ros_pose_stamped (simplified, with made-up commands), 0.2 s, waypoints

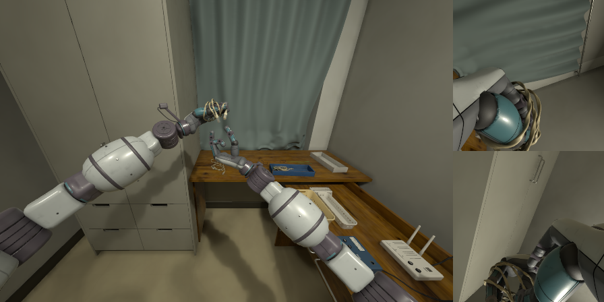R 790 28 596, 30 27 91, 21 91 -34, 27, tips 22 25 153, 22 91 155, 9 54 93. L 816 11 696, -9 -95 31, -100 10 0, 0, tips 23 -44 155, 31 -64 155, 6 -57 153. Base. Head 0 23. Camera 179 1 770, 92 0 -39, 0 -100 0
right_pose: {position: {x: 0.7898, y: 0.0282, z: 0.5957}, orientation: {x: -0.159, y: 0.135, z: -0.132, w: 0.969}}
right_gripper: {position: 0.0275}
right_thumb: {thumb_x: 0.0215, thumb_y: 0.0249, thumb_z: 0.1535}
right_index: {index_x: 0.0217, index_y: 0.0914, index_z: 0.1551}
right_middle: {middle_x: 0.0087, middle_y: 0.0542, middle_z: 0.0930}
left_pose: {position: {x: 0.8161, y: 0.0107, z: 0.6955}, orientation: {x: 0.394, y: -0.434, z: 0.545, w: 0.600}}
left_gripper: {position: 0.0000}
left_thumb: {thumb_x: 0.0227, thumb_y: -0.0444, thumb_z: 0.1548}
left_index: {index_x: 0.0306, index_y: -0.0636, index_z: 0.1552}
left_middle: {middle_x: 0.0063, middle_y: -0.0574, middle_z: 0.1535}
base: {forward: 0.0000, left: 0.0000, turn_left: 0.000}
head: {pan: -0.001, tilt: 0.399}

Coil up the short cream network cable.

right_pose: {position: {x: 0.7918, y: 0.0342, z: 0.6077}, orientation: {x: -0.157, y: 0.134, z: -0.132, w: 0.969}}
right_thumb: {thumb_x: 0.0214, thumb_y: 0.0251, thumb_z: 0.1535}
right_index: {index_x: 0.0215, index_y: 0.0914, index_z: 0.1550}
right_middle: {middle_x: 0.0079, middle_y: 0.0543, middle_z: 0.0927}
left_pose: {position: {x: 0.8158, y: 0.0098, z: 0.6950}, orientation: {x: 0.394, y: -0.434, z: 0.544, w: 0.600}}
left_thumb: {thumb_x: 0.0228, thumb_y: -0.0639, thumb_z: 0.1485}
left_index: {index_x: 0.0293, index_y: -0.0516, index_z: 0.1512}
left_middle: {middle_x: 0.0065, middle_y: -0.0558, middle_z: 0.1524}
